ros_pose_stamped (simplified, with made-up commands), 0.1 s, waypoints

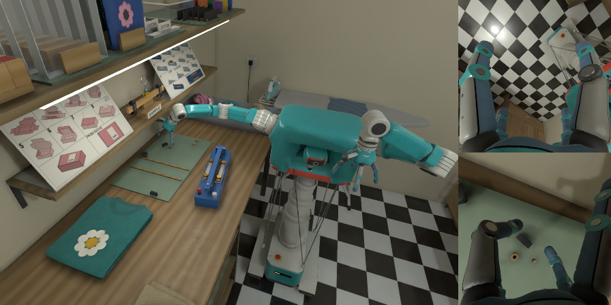R 56 -866 917, -3 -59 -81, -91 36 -23, 47, tips 0 -30 123, 95 0 110, 0 30 123, -94 0 110. L 398 131 1164, 1 0 -100, 0 -100 0, 126, tips 0 73 123, 73 0 123, 0 -73 123, -73 0 123. Base. Camera 1241 -85 1773, -78 -24 -58, -32 95 4
right_pose: {position: {x: 0.0561, y: -0.8665, z: 0.9169}, orientation: {x: 0.507, y: -0.805, z: 0.253, w: 0.176}}
right_gripper: {position: 0.0466}
right_thumb: {thumb_x: 0.0000, thumb_y: -0.0302, thumb_z: 0.1230}
right_index: {index_x: 0.0946, index_y: 0.0000, index_z: 0.1100}
right_middle: {middle_x: 0.0000, middle_y: 0.0299, middle_z: 0.1231}
right_ring: {ring_x: -0.0945, ring_y: 0.0000, ring_z: 0.1102}
left_pose: {position: {x: 0.3982, y: 0.1308, z: 1.1640}, orientation: {x: -1.000, y: 0.000, z: -0.004, w: 0.001}}
left_gripper: {position: 0.1261}
left_thumb: {thumb_x: 0.0000, thumb_y: 0.0727, thumb_z: 0.1231}
left_index: {index_x: 0.0728, index_y: 0.0000, index_z: 0.1231}
left_middle: {middle_x: 0.0000, middle_y: -0.0728, middle_z: 0.1231}
left_ring: {ring_x: -0.0728, ring_y: 0.0000, ring_z: 0.1231}
base: {forward: 0.0000, left: 0.0000, turn_left: 0.000}

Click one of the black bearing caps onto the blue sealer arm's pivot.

right_pose: {position: {x: 0.0562, y: -0.8665, z: 0.9078}, orientation: {x: 0.507, y: -0.805, z: 0.252, w: 0.175}}
right_gripper: {position: 0.0465}
right_thumb: {thumb_x: 0.0000, thumb_y: -0.0303, thumb_z: 0.1229}
right_index: {index_x: 0.0951, index_y: 0.0000, index_z: 0.1096}
right_middle: {middle_x: 0.0000, middle_y: 0.0305, middle_z: 0.1231}
right_ring: {ring_x: -0.0964, ring_y: 0.0000, ring_z: 0.1083}
left_pose: {position: {x: 0.3990, y: 0.1310, z: 1.1641}, orientation: {x: -1.000, y: 0.000, z: -0.001, w: 0.000}}
base: {forward: 0.0006, left: 0.0000, turn_left: 0.000}
